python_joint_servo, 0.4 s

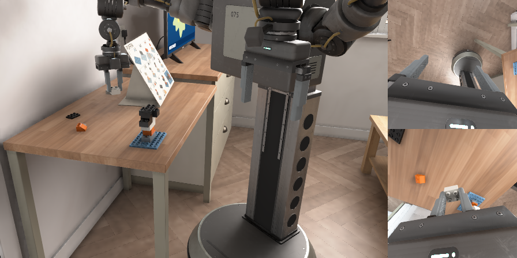R joints 114 57 -117 124 -75 8 75, 426 -367 151, 1 5 -100, -98 17 0, 30. L joints -35 136 44 113 -73 32 149, 459 371 307, 0 0 -100, 0 -100 0, 110. Torso joints 667. Base. Camera 952 758 516, -58 -72 -40, -79 62 2
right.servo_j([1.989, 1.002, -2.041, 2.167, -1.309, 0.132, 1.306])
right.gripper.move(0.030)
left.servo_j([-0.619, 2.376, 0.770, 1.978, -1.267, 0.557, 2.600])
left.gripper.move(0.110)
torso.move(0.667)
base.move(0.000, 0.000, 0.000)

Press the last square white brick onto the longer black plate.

right.servo_j([1.974, 0.739, -1.994, 2.289, -1.224, 0.155, 1.073])
right.gripper.move(0.000)
left.servo_j([-0.619, 2.377, 0.770, 1.977, -1.267, 0.558, 2.599])
